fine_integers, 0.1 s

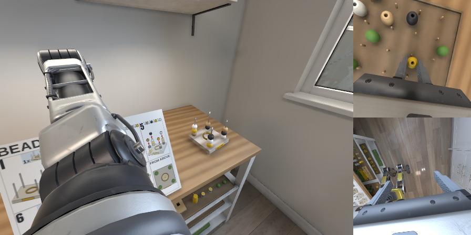R 305 -352 446, 0 0 -100, 0 -100 0, 110. L -115 711 29, -41 0 -91, 0 100 0, 26. Base. Head 62 30. Camera 83 80 465, 41 77 -50, 88 -47 0
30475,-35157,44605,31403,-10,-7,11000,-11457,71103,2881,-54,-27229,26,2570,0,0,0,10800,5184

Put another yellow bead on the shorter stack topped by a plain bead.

30495,-35159,44597,31403,-9,-7,11000,-11457,71104,4380,-57,-27226,30,1163,-1,0,0,10781,5192
